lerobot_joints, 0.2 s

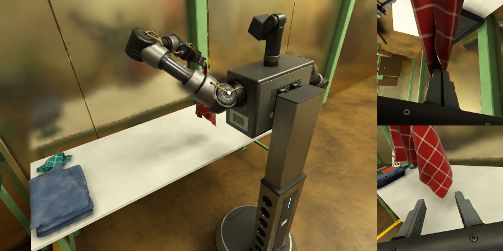R joints 19 63 -97 138 43 -7 -158, 332 -162 242, 68 71 -16, 72 -70 -4, 49. L joints 138 39 -121 127 -18 6 113, 477 54 566, 30 -76 -58, 95 27 14, 2. Torso joints 875. Base. Camera -564 793 964, 73 -43 -54, -54 -84 -7
{"right_j1.pos": 18.7, "right_j2.pos": 63.0, "right_j3.pos": -96.9, "right_j4.pos": 138.2, "right_j5.pos": 42.5, "right_j6.pos": -7.1, "right_j7.pos": -157.8, "right_grip.pos": 45, "left_j1.pos": 137.9, "left_j2.pos": 39.2, "left_j3.pos": -120.7, "left_j4.pos": 126.6, "left_j5.pos": -17.5, "left_j6.pos": 6.3, "left_j7.pos": 112.5, "left_grip.pos": 2, "t1.pos": 875.4, "forward.pos": 0.0, "left.pos": 0.0, "turn_left.pos": 0.0}

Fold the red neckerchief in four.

{"right_j1.pos": 17.4, "right_j2.pos": 60.7, "right_j3.pos": -95.7, "right_j4.pos": 139.0, "right_j5.pos": 45.9, "right_j6.pos": -9.5, "right_j7.pos": -158.7, "right_grip.pos": 45, "left_j1.pos": 137.7, "left_j2.pos": 35.8, "left_j3.pos": -120.7, "left_j4.pos": 125.3, "left_j5.pos": -17.5, "left_j6.pos": 3.4, "left_j7.pos": 115.6, "left_grip.pos": 0, "t1.pos": 875.3, "forward.pos": 0.0, "left.pos": 0.0, "turn_left.pos": 0.0}
